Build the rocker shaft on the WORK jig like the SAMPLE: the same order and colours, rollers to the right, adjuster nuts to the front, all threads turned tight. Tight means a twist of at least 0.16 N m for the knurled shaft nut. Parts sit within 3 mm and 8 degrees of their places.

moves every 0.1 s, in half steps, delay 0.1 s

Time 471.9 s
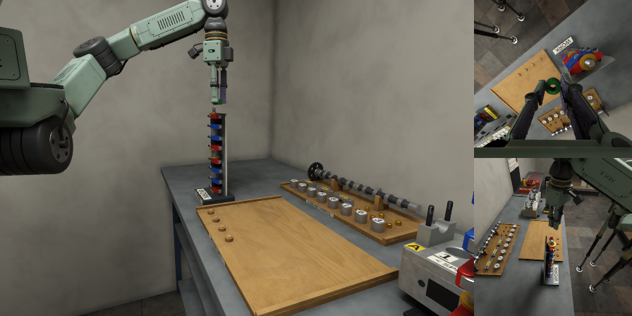C511 R484494445500600499520501598026e402469437

R486504565
R490504543
R495504526
R498502514
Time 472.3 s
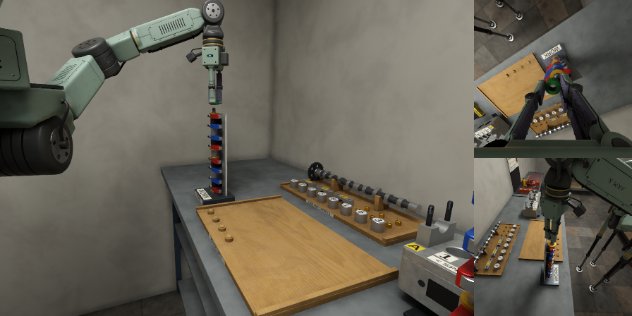C511 R481495459500600499513501599026e401469437

hold
hold
hold
R502502498
R500506498
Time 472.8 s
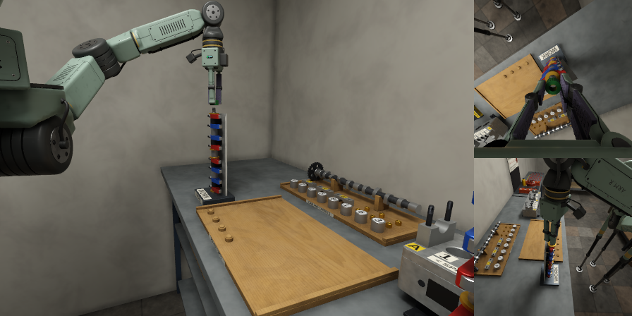C511 R481495461500600500513500599026e401470437

R500512500
R500514500
R500516500
R500514500
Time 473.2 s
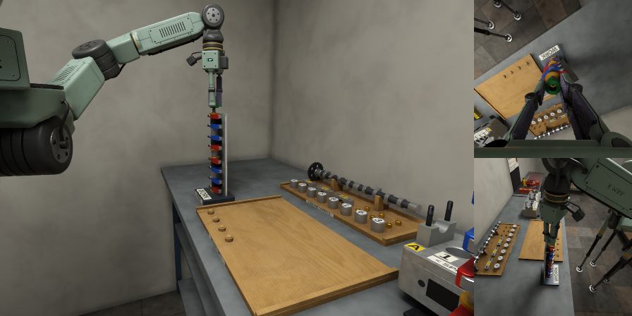C511 R481497461500600500513500599026e400470438

R500512500
R502510500500508500500
R500504500500546500500
R502504500500586500500
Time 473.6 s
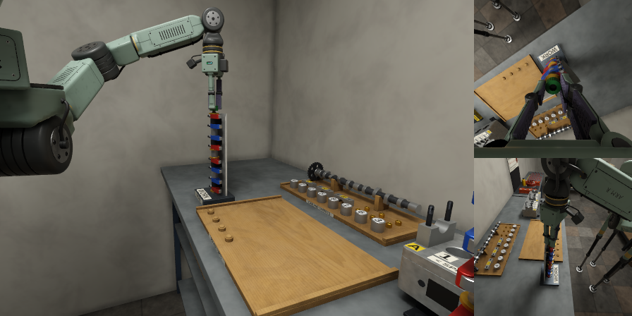C511 R481499461500600500518500598026e400471438

R502504500500610500500
R502504500500612500500
R502502500500612500500
R500502498500616500500
